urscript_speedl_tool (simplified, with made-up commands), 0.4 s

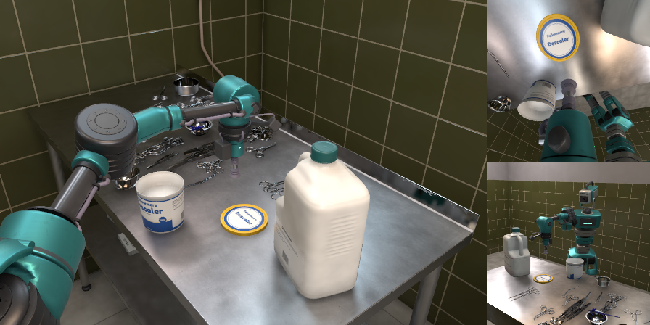R -19 519 833, 0 100 -2, 58 -1 -81, 40. Camera 672, 0 50 86, 100 0 0

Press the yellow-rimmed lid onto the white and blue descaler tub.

speedl(in_tool([0.000, -0.001, 0.106, -0.02, -0.02, 0.00]), a=5)
rq_move(0)
